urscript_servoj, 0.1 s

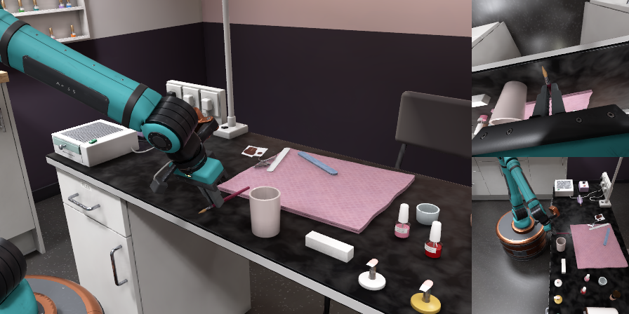R joints 12 -6 125 30 50 -77, 609 -32 62, 32 32 -89, -73 68 -2, 6. Camera 635 -939 529, 2 93 -38, 100 -4 -5
servoj([0.2135, -0.1048, 2.1756, 0.5211, 0.8713, -1.3398])
rq_move(240)

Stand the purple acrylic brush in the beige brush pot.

servoj([0.1791, -0.0949, 2.0703, 0.2981, 0.9441, -1.3481])
rq_move(255)
